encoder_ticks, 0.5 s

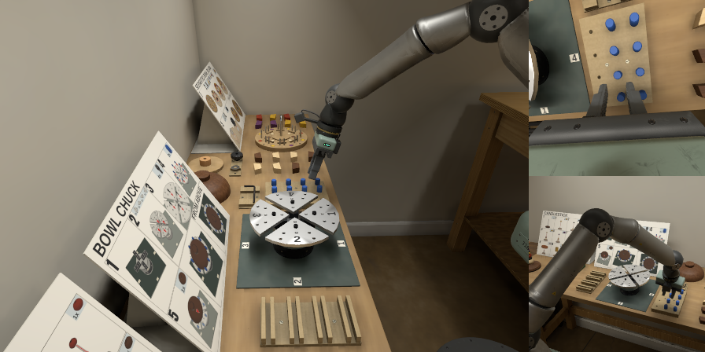R joints 31 42 -5 89 27 41 -49, 584 -302 80, 29 10 -95, -6 -99 -13, 28. Torso joints 498. Base. Camera 715 540 556, 1 -87 -50, -100 0 -2
2399,2529,1992,3060,2360,2517,1490,28,498,0,0,2048

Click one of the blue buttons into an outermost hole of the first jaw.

2235,2520,1837,3165,2343,2376,1797,28,498,0,0,2048
